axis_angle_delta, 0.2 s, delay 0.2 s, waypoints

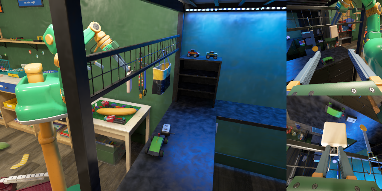R 341 -255 461, 58 -28 -77, 44 90 1, 23. L 241 82 401, 30 -95 -10, -95 -30 3, 80. Camera 81 -1070 660, 36 85 -37, 92 -39 1

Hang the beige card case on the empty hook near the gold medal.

right position: 1.1 -0.9 -1.0; rotation: -0.53 -0.85 -0.03 0.2; gripper: 0.0
